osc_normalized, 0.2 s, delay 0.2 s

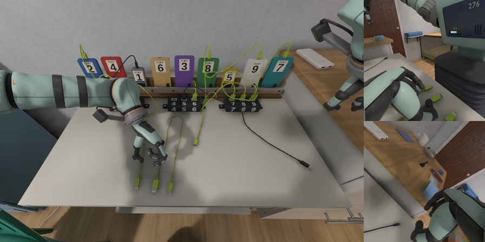R 445 -326 215, 0 0 -100, -1 -100 0, 15, tips 14 20 91, 14 59 92, 6 36 62. L 400 88 58, -63 13 -76, 25 97 -4, 15, tips 14 -20 90, 14 -59 92, 5 -37 62. Base. Head 0 33. Camera 239 -1 435, 64 0 -77, 0 -100 0

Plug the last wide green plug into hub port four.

[0.000, 0.000, 0.000, 0.000, 0.000, 0.000, 0.62, 0.000, 0.000, 0.000, 0.000, 0.000, 0.000, 0.000, 0.000, 0.000, -0.004, -0.046, -0.043, 0.025, -0.003, 0.028, 0.63, 0.000, 0.000, 0.000, 0.000, 0.000, 0.000, 0.000, 0.000, 0.000, 0.000, 0.000, 0.000, 0.000, 0.000]
